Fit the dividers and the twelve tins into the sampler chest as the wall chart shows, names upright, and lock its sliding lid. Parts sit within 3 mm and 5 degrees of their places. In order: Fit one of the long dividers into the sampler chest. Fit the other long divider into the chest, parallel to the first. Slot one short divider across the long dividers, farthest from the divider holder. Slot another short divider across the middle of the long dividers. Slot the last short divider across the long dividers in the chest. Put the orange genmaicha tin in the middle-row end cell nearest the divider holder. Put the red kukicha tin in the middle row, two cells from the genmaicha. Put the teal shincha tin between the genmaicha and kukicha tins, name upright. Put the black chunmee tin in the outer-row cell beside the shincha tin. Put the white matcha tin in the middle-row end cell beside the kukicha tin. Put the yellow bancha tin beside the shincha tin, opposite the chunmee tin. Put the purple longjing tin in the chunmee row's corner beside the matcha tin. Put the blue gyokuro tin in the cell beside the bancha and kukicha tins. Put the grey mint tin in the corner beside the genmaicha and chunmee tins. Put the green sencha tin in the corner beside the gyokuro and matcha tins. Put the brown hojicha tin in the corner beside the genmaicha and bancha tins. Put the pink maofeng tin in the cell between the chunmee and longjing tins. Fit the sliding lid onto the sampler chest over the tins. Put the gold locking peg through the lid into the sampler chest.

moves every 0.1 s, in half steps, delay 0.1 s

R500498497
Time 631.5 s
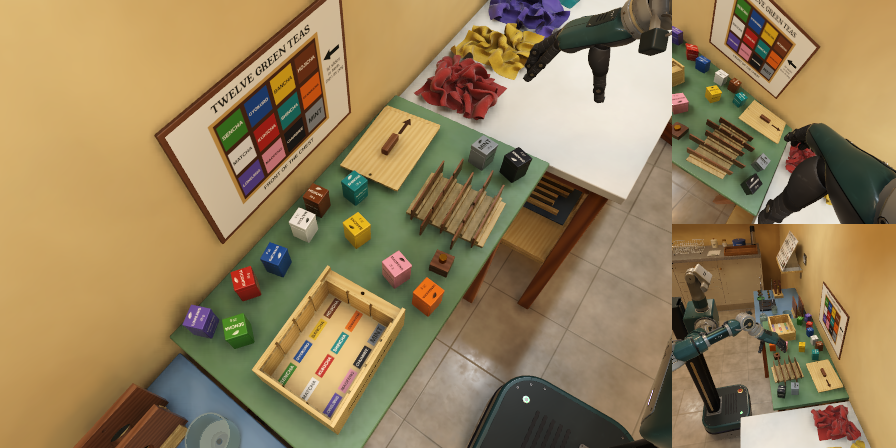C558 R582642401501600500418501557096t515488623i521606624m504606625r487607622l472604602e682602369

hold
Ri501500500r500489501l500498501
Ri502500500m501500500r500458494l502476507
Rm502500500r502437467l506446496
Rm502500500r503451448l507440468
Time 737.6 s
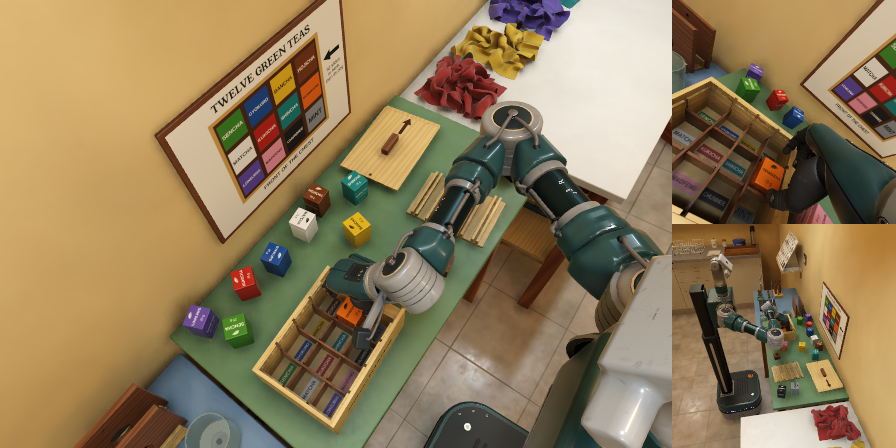C558 R486696328499600501417498556036t515511625i514582626m506544574r490540565l479539560e557650380

R412498529500530500500e438496477
R385500539500540500500e419496465
R364498545500546500500e404494455
R358500548501550501500e400502443
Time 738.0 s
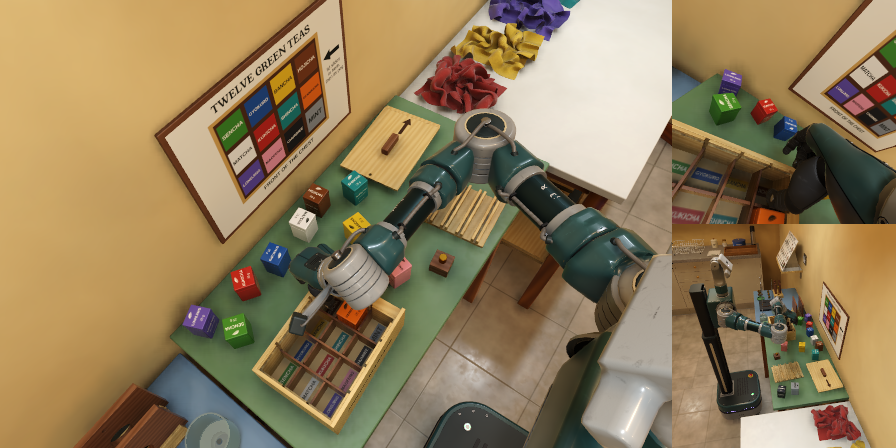C558 R467695335500600501432499573036t515511625i514582626m506544574r490540566l479539560e545649376

R358500548501550501500e395498431
R372504544500546503500
R394516534500538503500
R426522525500528503500
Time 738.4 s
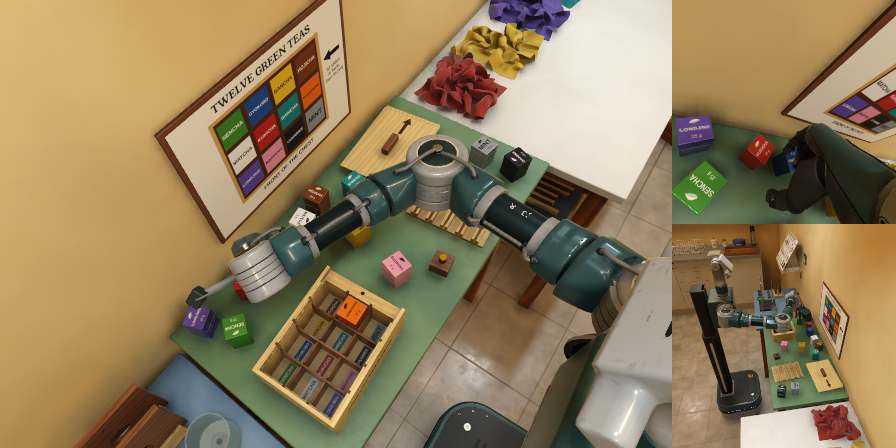C558 R439696344500600501459499591036t515511625i514582626m506544574r490540566l479539560e525649363

R458526514501516501500
R482520505
hold
hold
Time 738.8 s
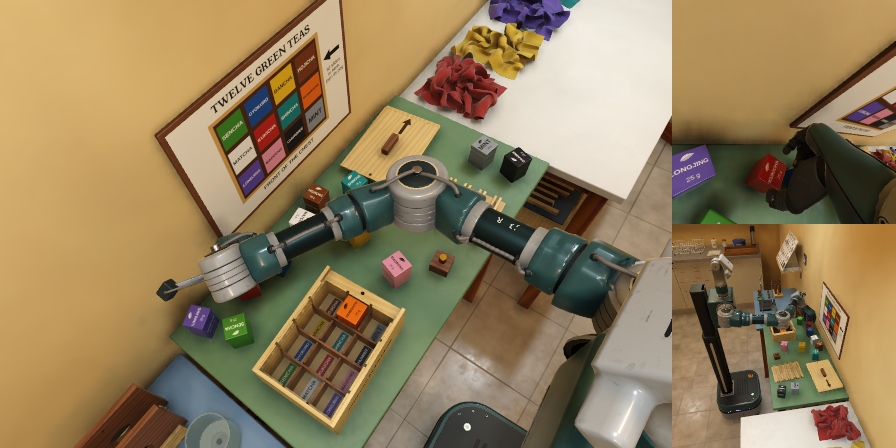C558 R431700347500600501468499595036t515511625i514582626m506544574r490540566l479539560e517651355

R501500499501500501500
hold
hold
hold
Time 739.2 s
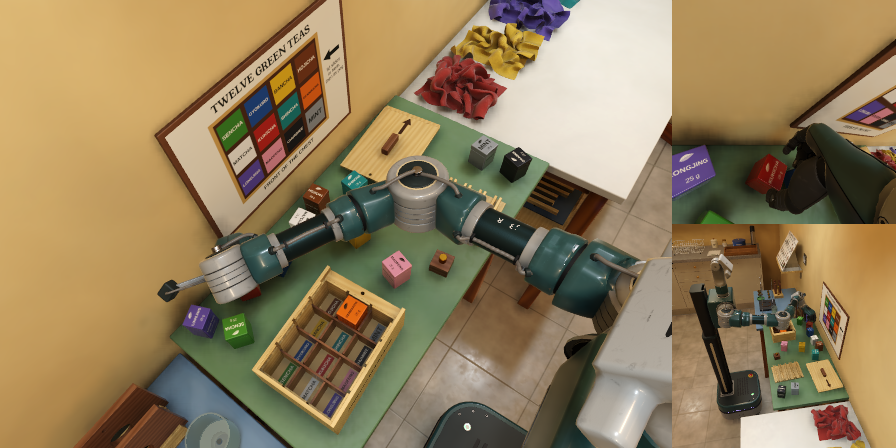C558 R431701347500600502468498595036t515511625i514582626m506544574r490540566l479539560e517651355

hold
R501504499
R501510501
R501524501
R500532500t500502500i500497500
R500530497t500504500i500495500
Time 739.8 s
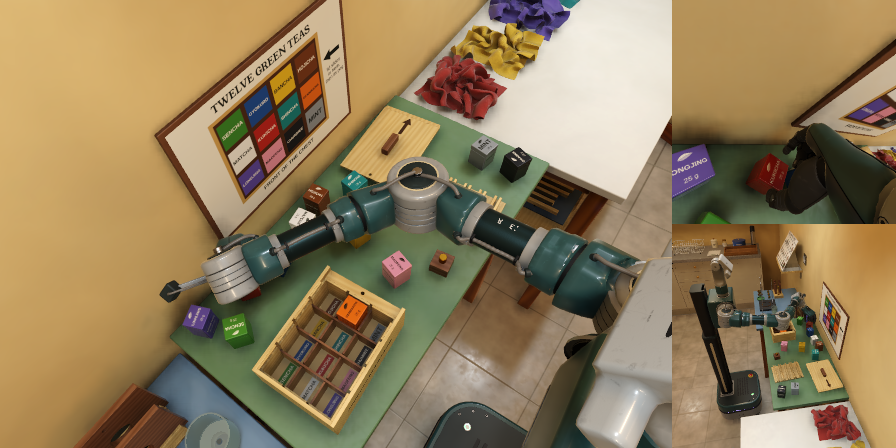C558 R431703348500600502468498595036t515511625i514582626m506544574r490540566l479539560e517653355

R500520497
Rt500504500i500495500
R503502497t500504500i500494500
Rt500504500i500494500
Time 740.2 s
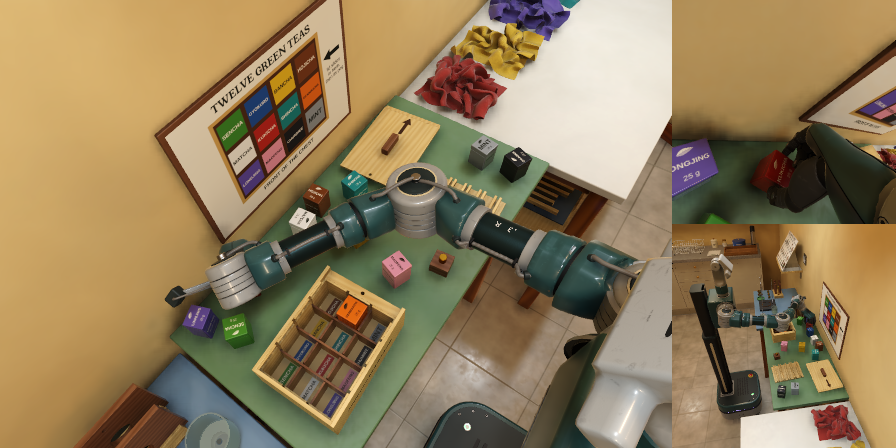C558 R431708348500600502468498595030t515515625i515577626m506544574r490540566l479539560e518655354

Rt500505500i500494500
Rt501503499i501496499
Rt500507498i501492498m500500498r500501499l500500498
Rt501512498i502488497m500500497r500500497l501500497
Rm500500497
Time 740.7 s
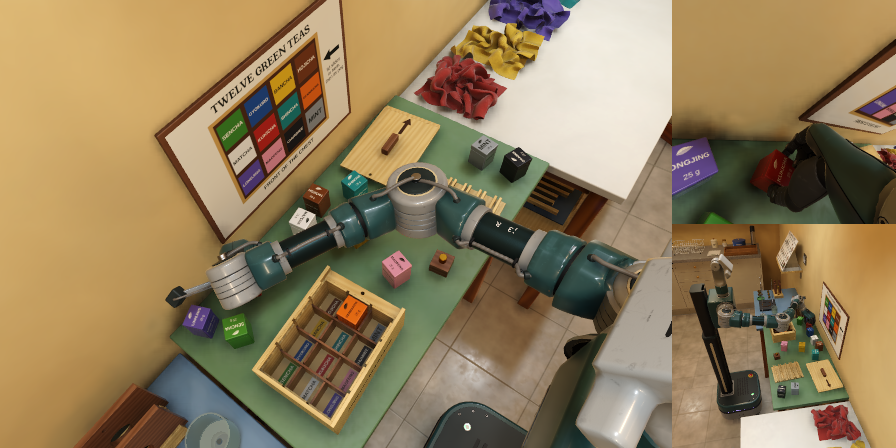C558 R431708348500600502468498595026t515517624i515572625m506544574r490540565l478539559e518655354

Rt501513498m500500497r500500497l501501497
R502492494i501489498m500500497r500500497e500490500
R505482491500504500500t501512498m500500497r500500497l500500498
R520454478500512500500m500500497r500500497l500500498
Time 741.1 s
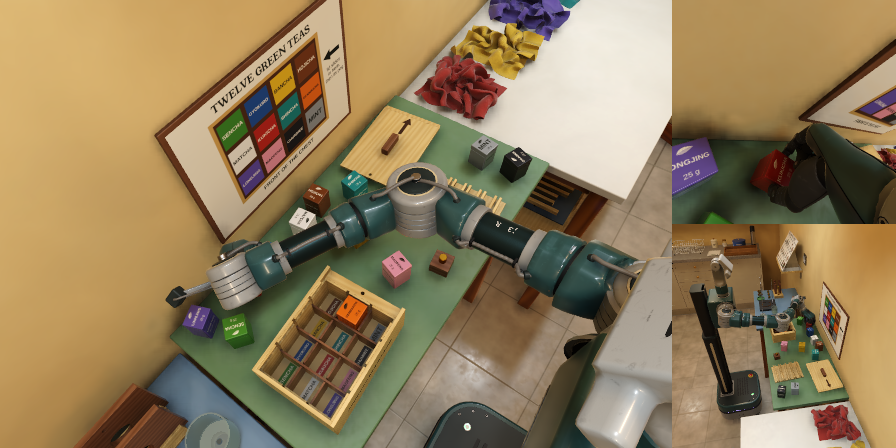C558 R432708348500600502468498595025t515518624i515572625m507544569r490540561l479540555e518655355

R541422454500526500500
R565396430500540500500i501488498m500500497r500501497l500501498e488434495
R587392406499554499500
R600412391499562499500m500500497l500501498e476380473
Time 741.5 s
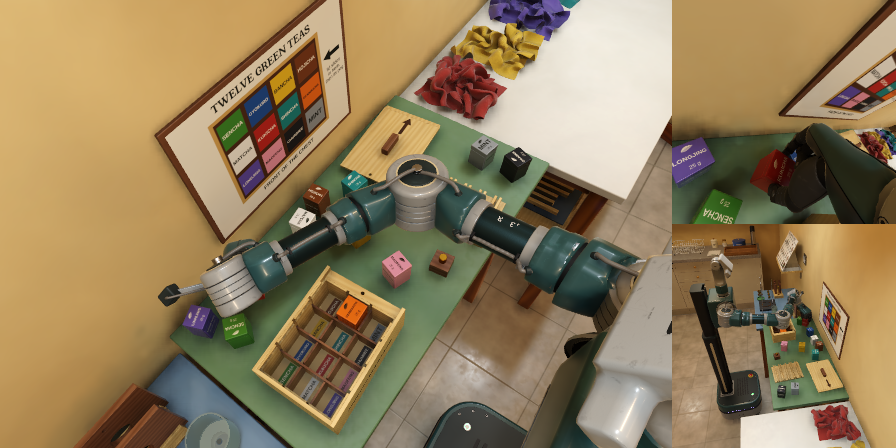C558 R439694340499600502484498599025t515518624i515572625m507544566r490540558l479540553e517648355

R608450382500568497500m500501498r499501499l500501499e479354457
R607474392501568496500e484362448
R600492399500564494500e487402443
R582496417498552496500r500502499e490426448
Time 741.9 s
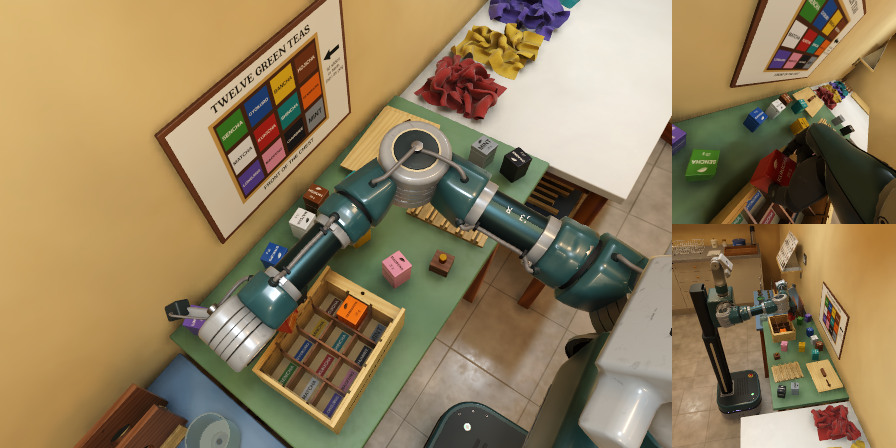C558 R459682319499600502528498596025t515518624i515572625m507545563r490541557l478541551e513623348

R560500436498536496500e498402434
R535504461498522496500e504398426
R516508482499512499500e504436450
R505508494
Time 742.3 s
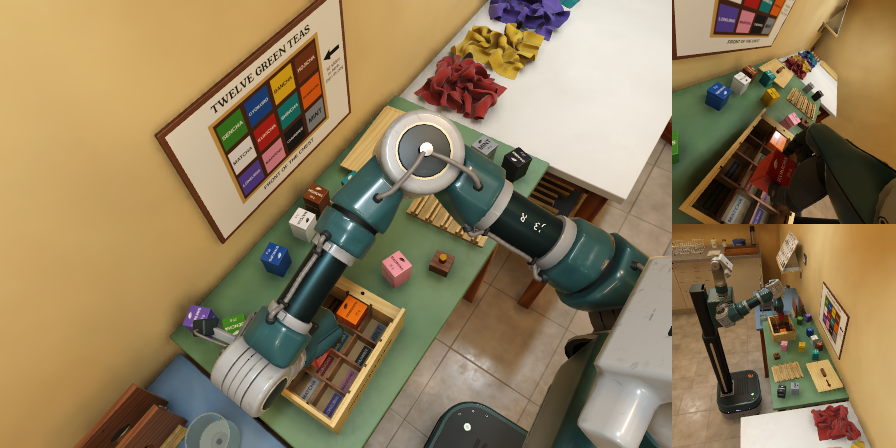C558 R472683307501600502553498585025t515518624i515572625m507545563r490543556l478541551e512604335

hold
hold
hold
hold
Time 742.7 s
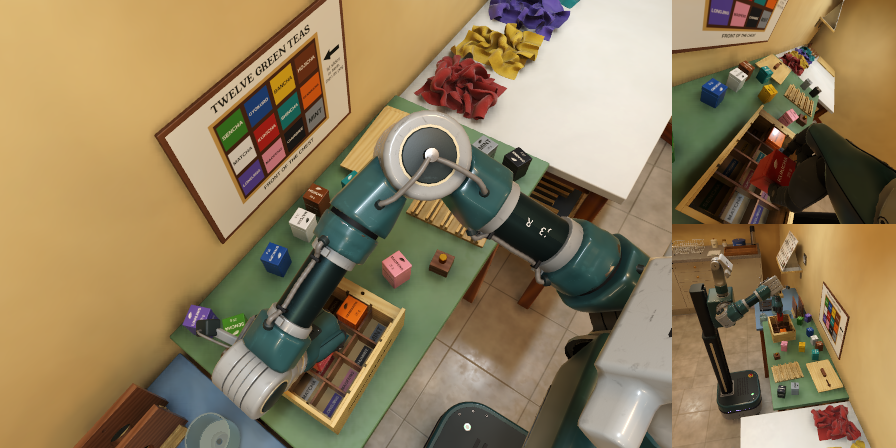C558 R473684306501600501554498584025t515518624i515572625m507545563r490543556l478541551e513602333

hold
R501500499
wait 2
R501500499503500500500
R503500500
R503500503503500500500
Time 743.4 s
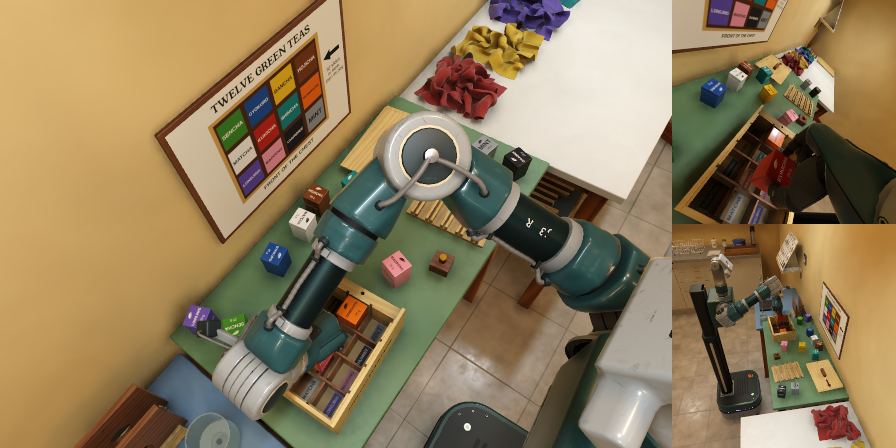C558 R473684306501600502554497584025t515518624i515572625m507545563r490543556l478541551e513602333

R503500503503500500500e501492493
R501504501e501492490
R503512497e498498490
R503530497e492504488
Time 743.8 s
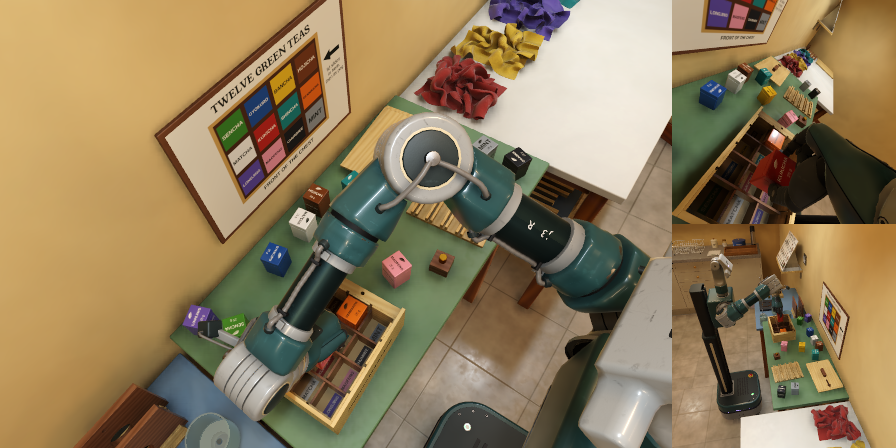C558 R473685307501600504554496584025t515518624i515572625m507545563r490543556l478541551e513601332

R501548499e486506480
R500560497e481510473
R500564497e481514470
R500562497e481516470
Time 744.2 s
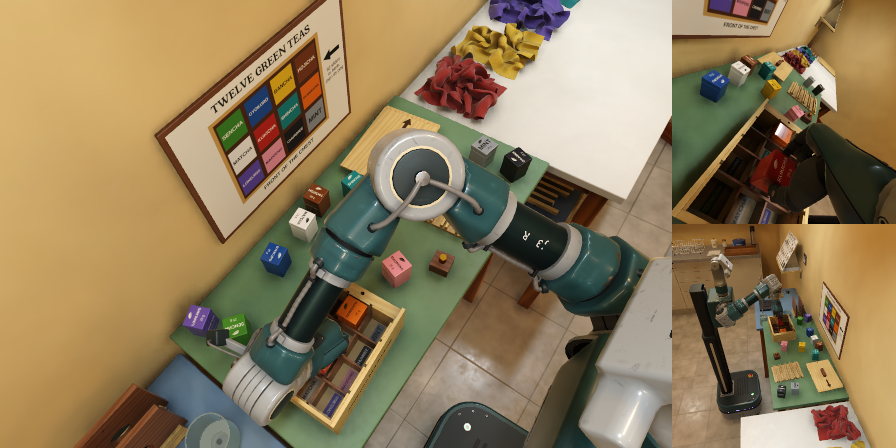C558 R473695307501600504554496584025t515518624i515572625m507545563r490543556l478541551e510602328

R500556497t500509499i501491498e483516474
R501540499t500503500i500497500e488512481
R501524499t500499500i500501500e494508489
Rt500499500i500501500
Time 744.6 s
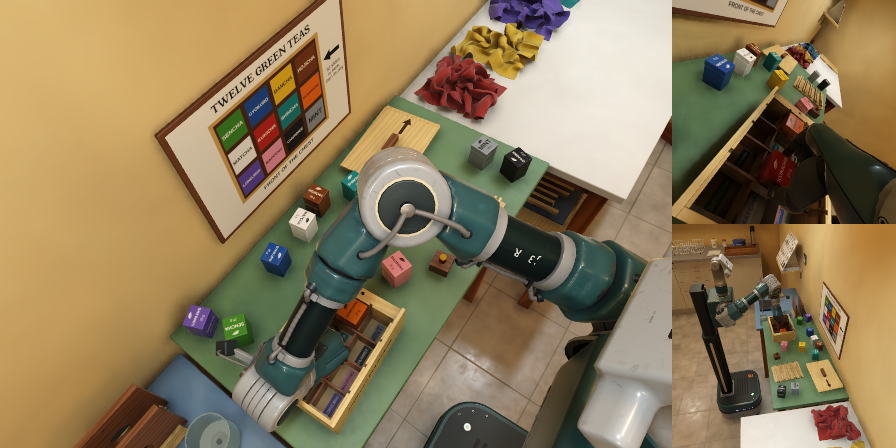C558 R473705307501600504554496584027t515517624i514573626m507545563r490543556l478541551e507605322

Rt500498500i500502500
Rt500498500i500502500
Rt500495500i500507500m500500502r500499501l500499501
Ri500507500m500499505r500499502l500499504
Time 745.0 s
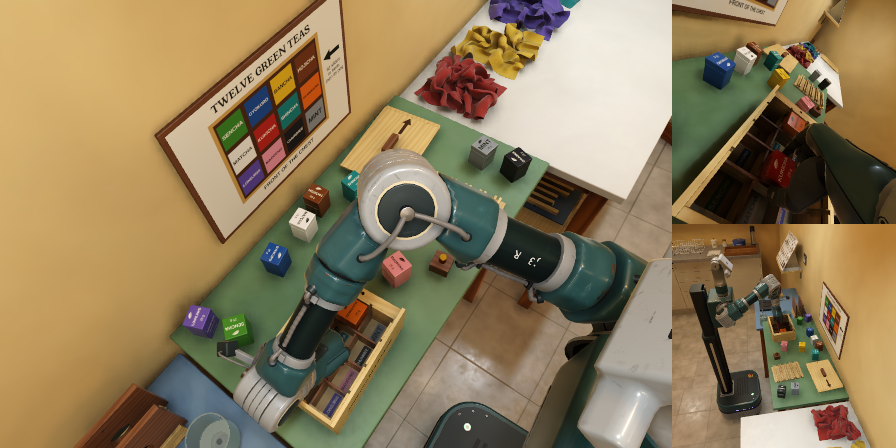C558 R473705307501600504554496584030t515515624i514575626m507545563r490543556l478541551e507605322

Rt500498500m500500506r500498506l500499503
Rm500500506r500499504l501499506
R503500500m500500505r500499506l501499504
Rm500499504r500499505l501499504
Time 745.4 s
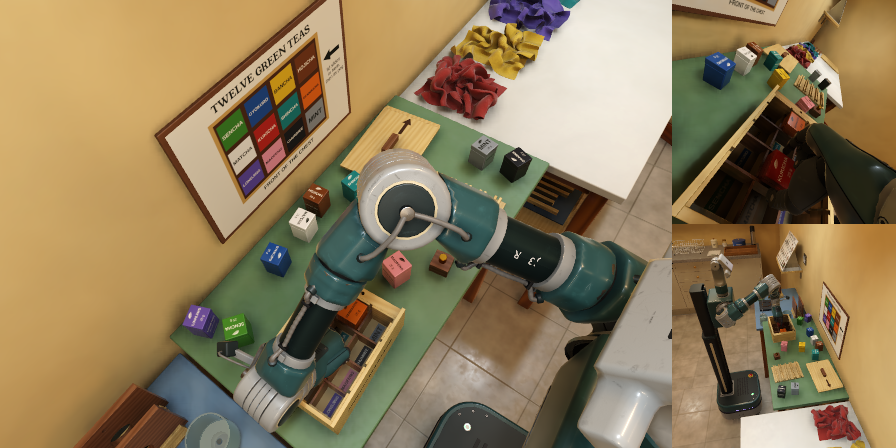C558 R473705307501600504554496584036t515512624i514582626m507544570r490541561l478539557e507605322

Rm500499503r500499503
Rr500500502
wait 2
R501486499
R501470499e508492515
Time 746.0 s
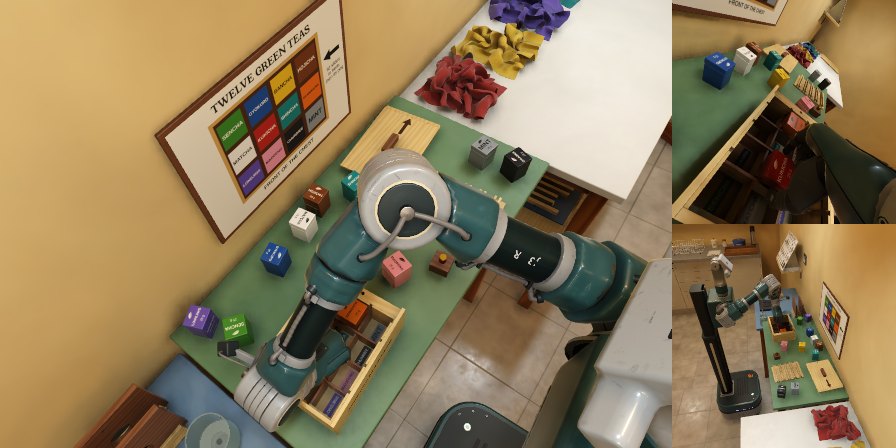C558 R473705307501600504554496584036t515512624i514582626m507543574r490540566l479539560e507605322

R503452500e514488526
R503446503500498500500e516492536
R504458520500492500500e518498546
R508482539500484500500e521510561
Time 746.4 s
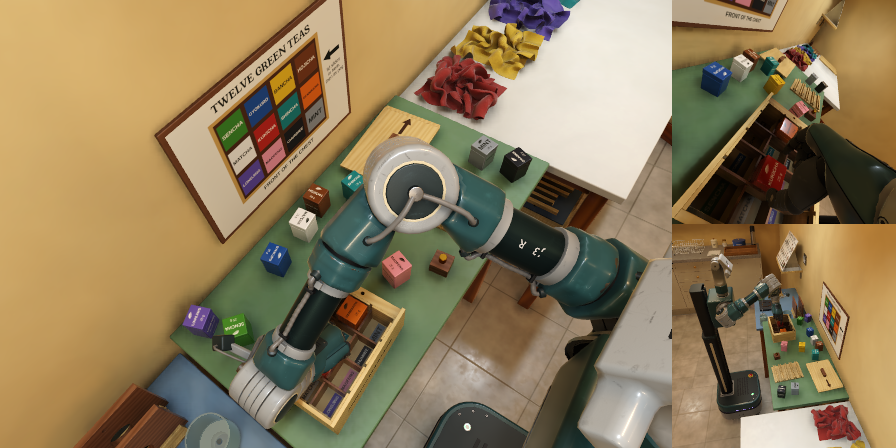C558 R473697307501600504554496584036t515512624i514582626m507543574r490540566l479539560e509603326

R514498574500472500500e536510580
R519500605500460500500e555502595
R522498632500448500500e581514623
R524498645500442500500e601526636
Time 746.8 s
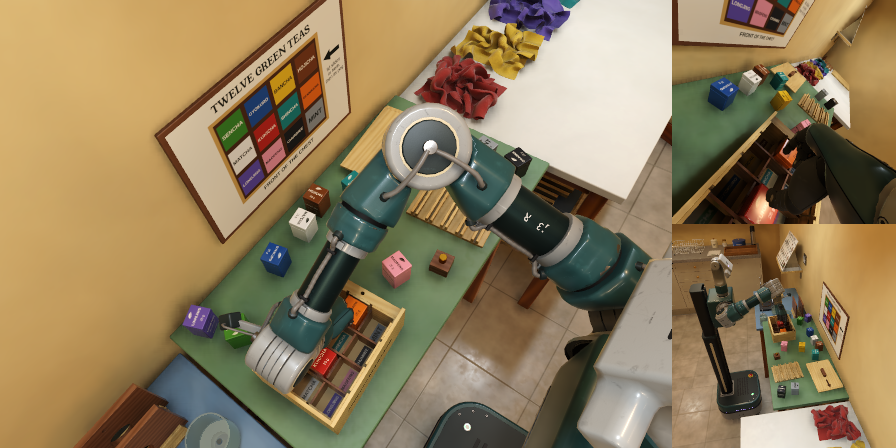C558 R475695321501600503538497593036t515512624i514582626m507543574r490540566l479539560e516604341

R527500650501442501500e617516621
R526498649501442501500e634518608
R525498646501440501500e649538603
R526498649501440501500e664558595
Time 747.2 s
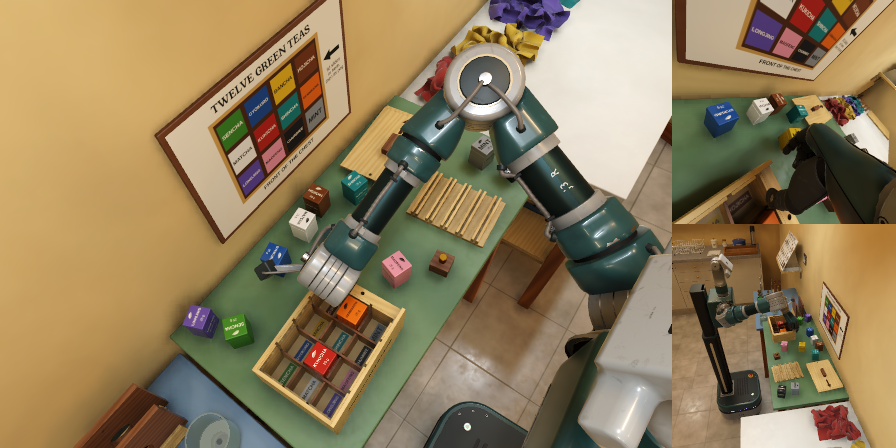C558 R480695350500600502498498600036t515512624i514582626m507543574r490540566l479539560e539607366

R526498652501440501500e664570574
R526498652501440501500
R525498646501442501500e638558529
R522498635503446503500e610550515
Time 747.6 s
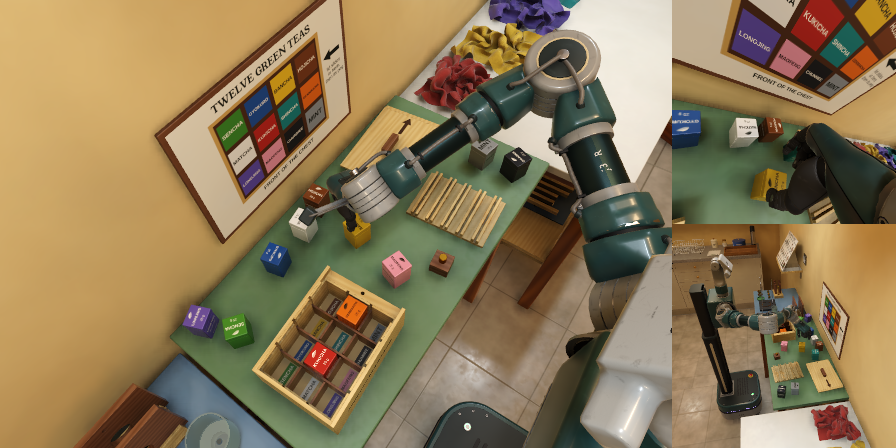C558 R485695380500600501458499591036t515512624i514582626m507543574r490540566l479539560e571619381

R518510609503458503500
R513520579501468501500
R505526542501482501500
R501522517500492503500
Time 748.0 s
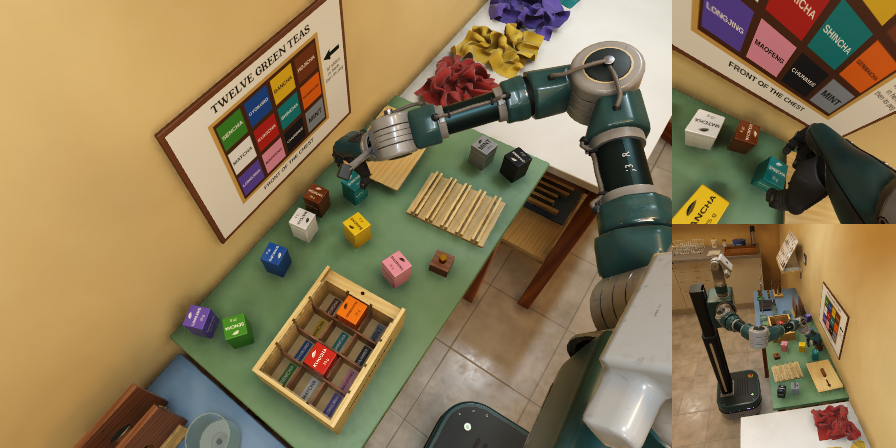C558 R489698403499600501432499573036t515512624i514582626m507543574r490540566l479539560e587627383

R500514503
hold
hold
hold
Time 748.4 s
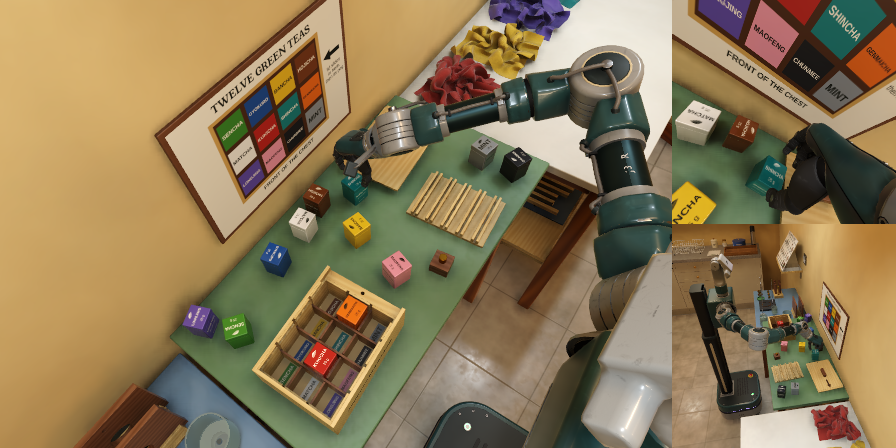C558 R489701405498600501429498571036t515512624i514582626m507543574r490540566l479539560e588629383

hold
hold
hold
hold
hold
hold
R498498496
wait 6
R504504498
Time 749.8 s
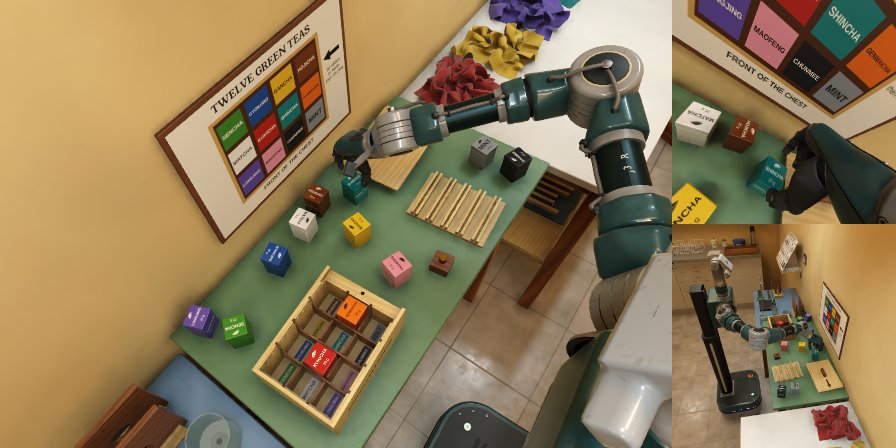C558 R489701405498600501430498571036t515512624i514582626m507543574r490540566l479539560e588629383

R507510501
R506524500
R503534500t500503500i501497500
R500532497t500505500i501495500
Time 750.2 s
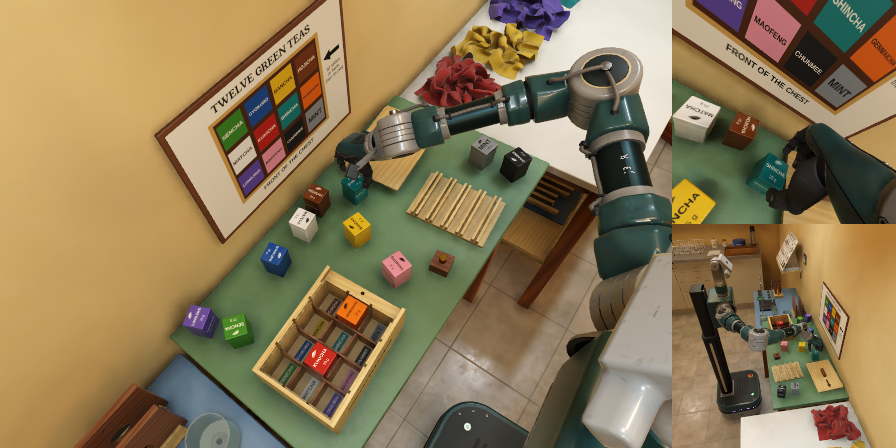C558 R490704406498600501430498571035t515512624i514582626m507543574r490540566l479539560e588630383

R500520497i500495500
R500508497t500504500i500495500
Rt500504500i500494500
Rt500504500i500494500
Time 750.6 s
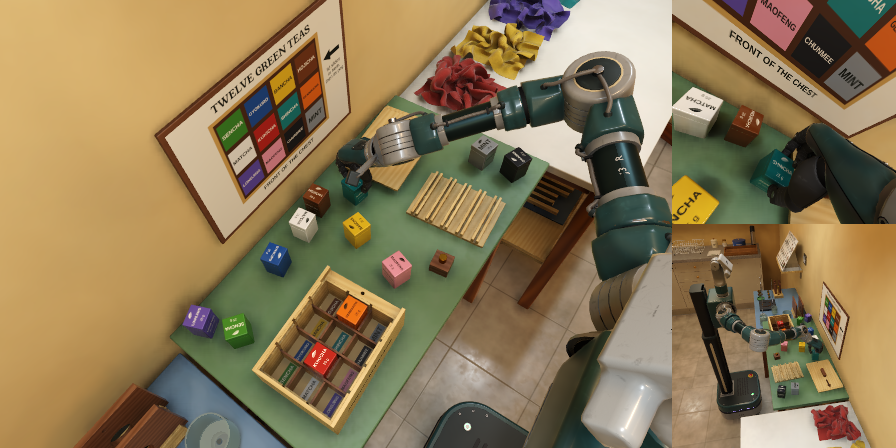C558 R490708406498600501430498571027t515517624i515575626m507543574r490540566l479539560e587632384

Rt500501500i500498500
Rt500505499i500494499m500500499r500500499l500500499
Rt500510499i501490498m500500497r500500497l500500498
Rt501512498i502488497l501500497
Rm500500497r500500497
Rt501513498i501487498m500500497r500500497l501501497
R501492493m500500497r500500497
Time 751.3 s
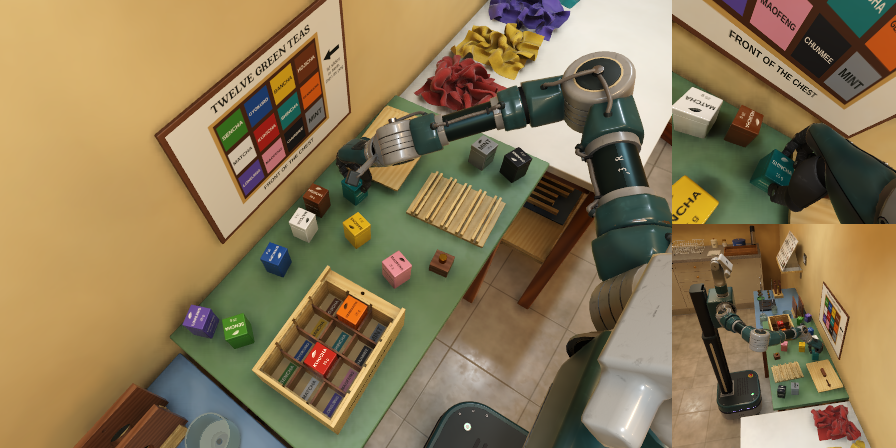C558 R490708406498600501430498571024t515518624i516572625m507543571r490540563l479539557e587632384

R499482489m500500497r500500497l500500498
R497456470m500500497r500500497l500500498e505480497
R494420444501496499500e510470495
R491398411501494499500m500500497r500501498l500501498e508462494
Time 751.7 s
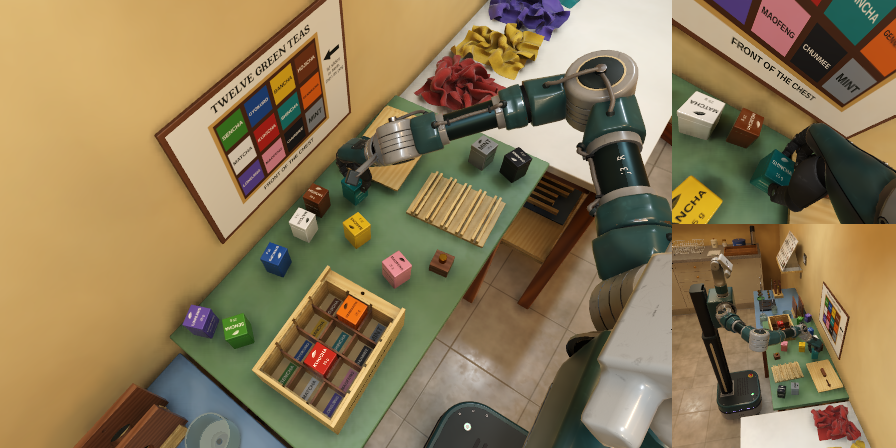C558 R490705404498600501430498571024t515518624i515572626m507543567r490540559l479539554e588630383

R488396385500492500500e498460493
R487420365500490500500e484462494
R485454355499490499500m500501499r499501499l500501499e464468495
R483482354500490497500e445474496
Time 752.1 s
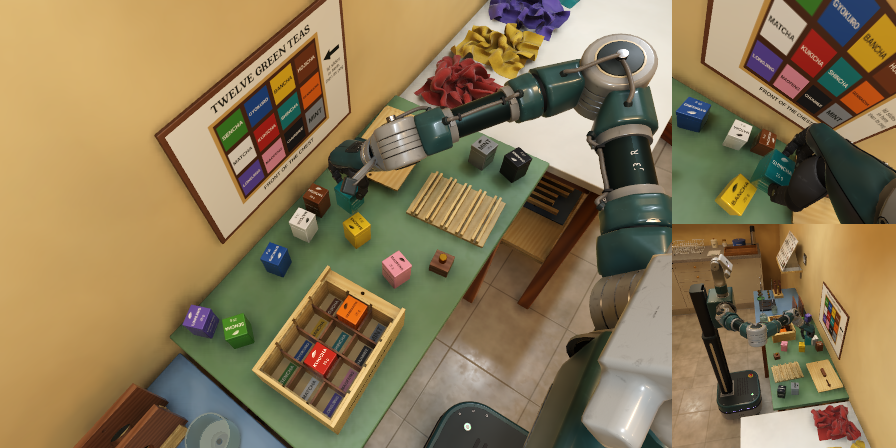C558 R487686383498600502426497567024t515518624i515572626m507543564r490541557l479540552e588622382

R482496355500490497500e430474494
R483500354500488500500m500501499r500501499e421472489
R486500353500490500500e413470484
R486500356500490500500e402470474
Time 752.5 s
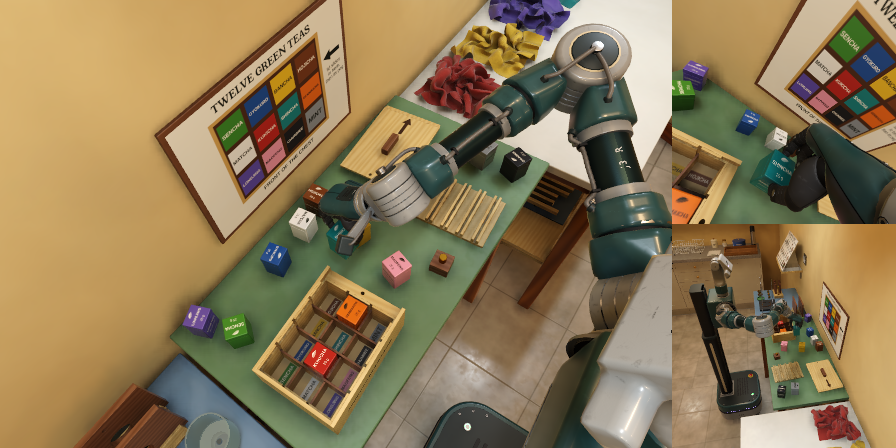C558 R484684355498600502422497562025t515518624i515572626m507545563r490542557l478541551e574616381

R485500358499490499500
R486500372499490499500
R490500394499492499500
R494500425
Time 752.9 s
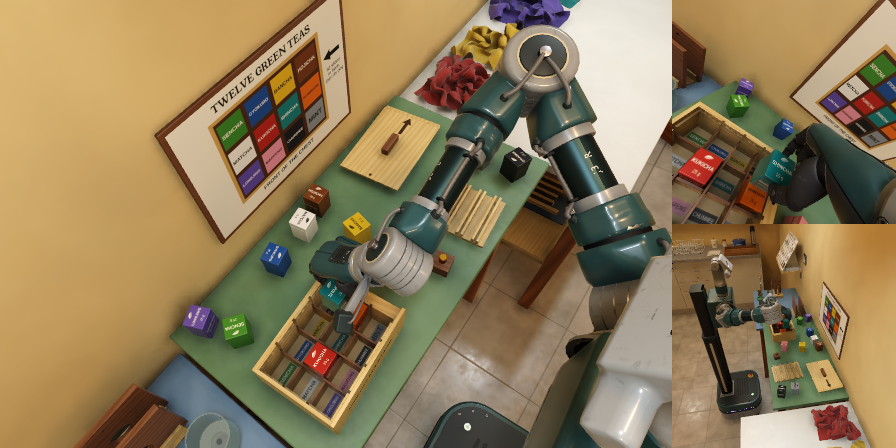C558 R481684327498600502418498557025t515518624i515572626m507545563r490542556l478541551e553611374

R497500455e465494482
R499500480499498501500e488496492
hold
hold
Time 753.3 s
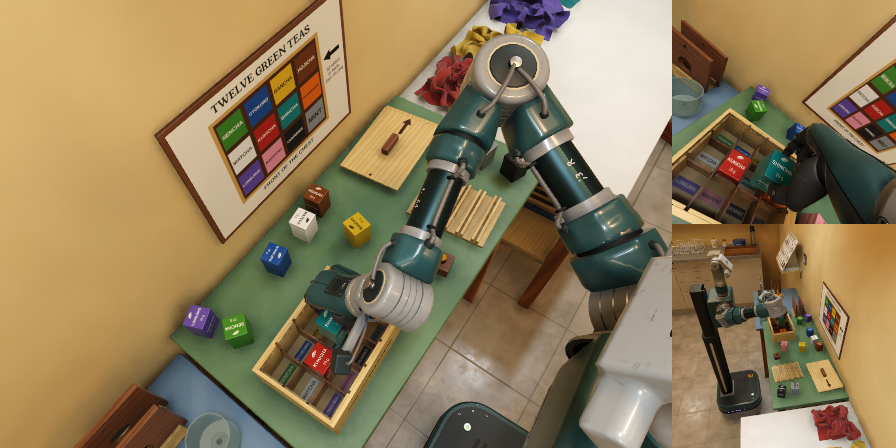C558 R480684317498600501416498555025t515518624i515572626m507545563r490542556l478541551e544610369

R500498497
hold
hold
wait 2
R501506499
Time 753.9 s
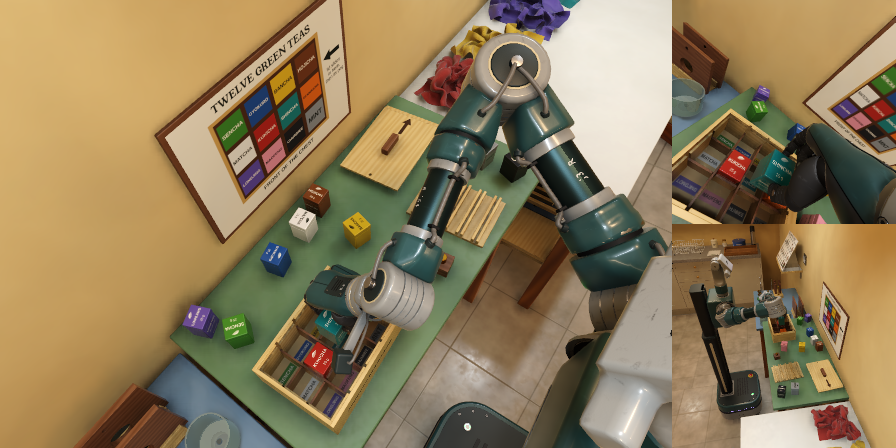C558 R480684317498600501416498554025t515518624i515572626m507545563r490542556l478541551e544609370

R501514501501498501500
R501532501
R500546500
R500560497t500513498
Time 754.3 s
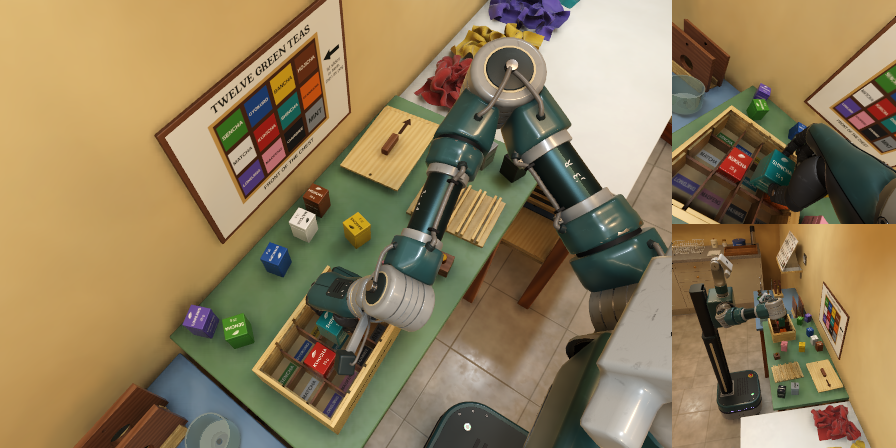C558 R480688317497600501416497554025t515518624i515572626m507545563r490542556l478541551e544611370

R500562497e479536500
R500562497e480536501
R500556497t500510498i501490498e483536501
R500542497t500503500i500497500e490530505
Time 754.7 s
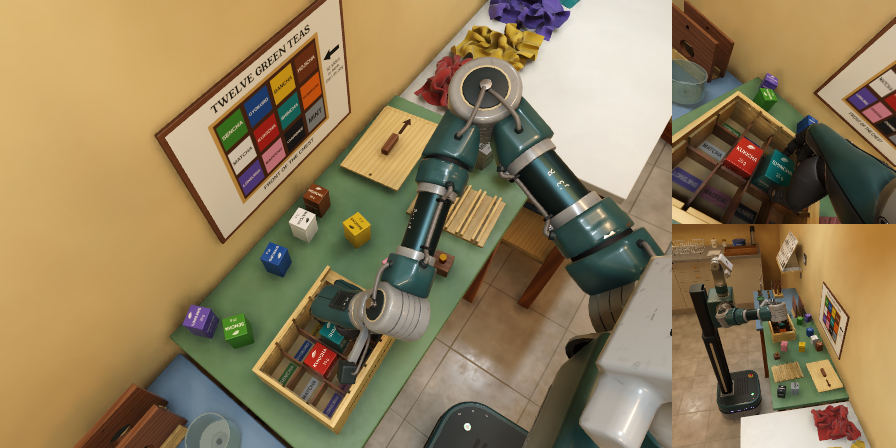C558 R480700317497600501416497554025t515518624i515572626m507545563r490542556l478541551e539619370

R500524497t500499500i500501500e496518504
R501508499t500499500i500501500e500506503
Rt500498500i500502500e501500501
Rt500498500i500502500
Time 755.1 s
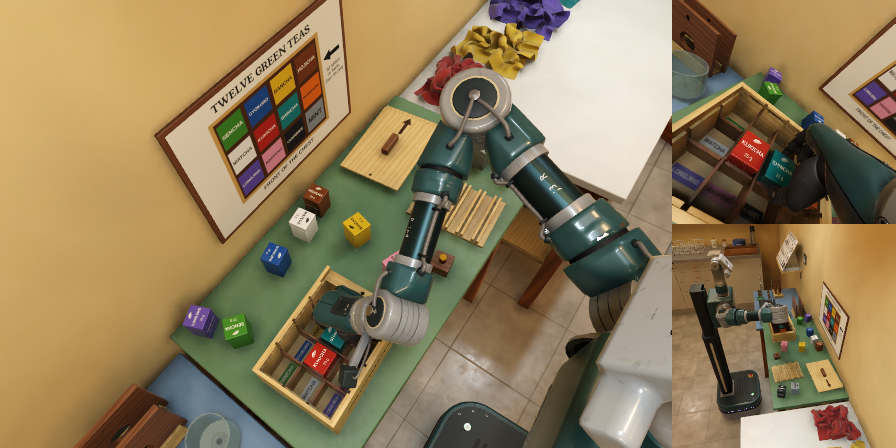C558 R480705317497600501416497554028t514516625i514574626m507545563r490542556l478541551e538623370

Rt500495500i500507500m500499502r500499501l500499501
Rt501495500i501508500m500499505r500497503l501498503
R500500497t501497500i501505500m500500506r500499506l500498505
Rm500500506r500499505
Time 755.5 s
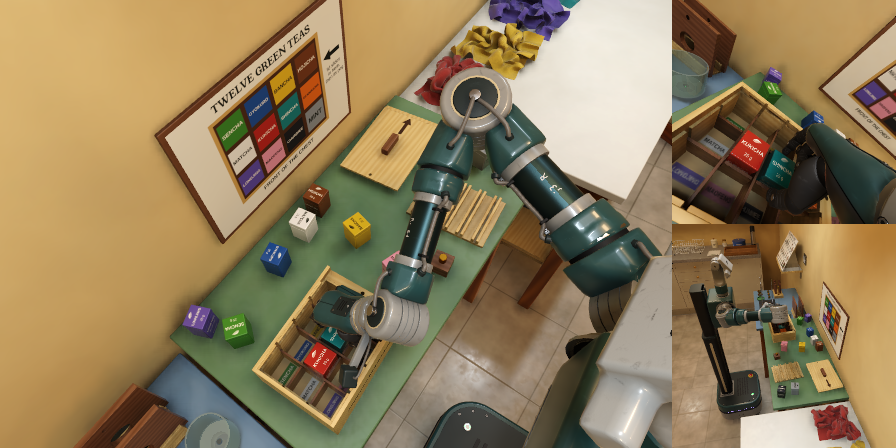C558 R480705317497600501416497554036t515512625i515582626m507544566r490540559l479540553e538623370

R500492497m500500506l500500502
R500478497m500499505r500500502l501500502
R501460499r500500502l501499502
R503446497t500501500r500500502l501500502
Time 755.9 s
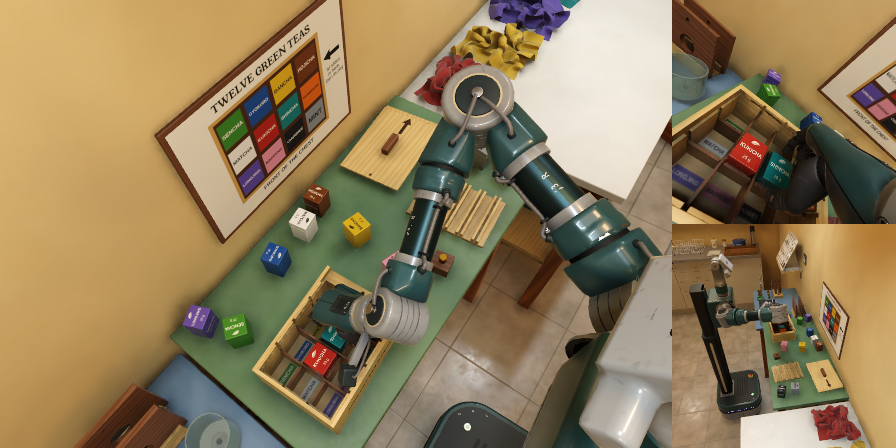C558 R480702317497600501416497554037t515511625i515582626m507544573r490540563l479539557e538622370

R509452505500502500500r500500502l500500502e527466506
R518474522r500500502
R535492548500506500500
R555498576500508500500e600506544
